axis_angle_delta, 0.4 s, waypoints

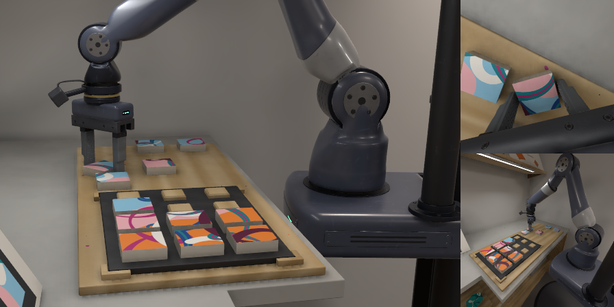R 515 31 26, 0 1 -100, 82 -57 -1, 62. Camera 323 1143 338, -3 -97 -25, -100 3 2

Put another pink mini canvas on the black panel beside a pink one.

position: 0.0 0.0 0.3; rotation: 0.20 -0.98 0.00 0.1; gripper: 4.5
